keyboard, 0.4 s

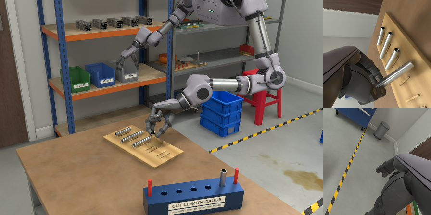R -185 568 1822, 0 100 0, -94 0 -35, 96, tips 15 -12 123, 26 105 124, 5 106 125, -16 106 122, -40 102 103. L -13 552 1010, -39 70 -60, 84 0 -54, 10, tips 15 -34 124, 22 -59 126, 5 -59 125, -12 -42 57, -28 -40 51. Base. Camera 631, 1 41 91, 100 -2 0

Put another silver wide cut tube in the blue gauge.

L> d11 r44 s76 k10 q11 j1 x10
